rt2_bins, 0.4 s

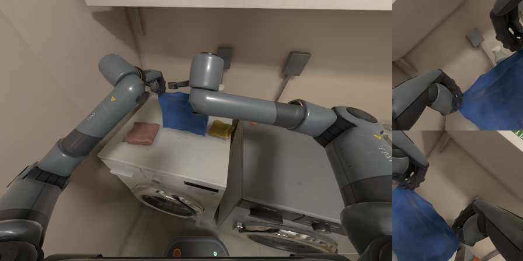R 599 -23 1094, 33 -7 -94, 94 -3 34, 0, tips 17 46 121, 24 53 124, 6 56 124, -13 50 121. L 645 153 1073, 33 -9 -94, -91 23 -34, 0, tips 18 -45 121, 25 -59 125, 6 -56 124, -13 -52 121. Base. Head 0 46. Camera 131 0 1365, 70 0 -72, 0 -100 0

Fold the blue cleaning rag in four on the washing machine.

0 128 128 128 128 128 128 255 128 128 128 128 128 128 128 128 128 128 128 128 128 128 128 128 128 128 255 128 128 128 128 128 128 128 128 128 128 128 128 128 128 128 128 128
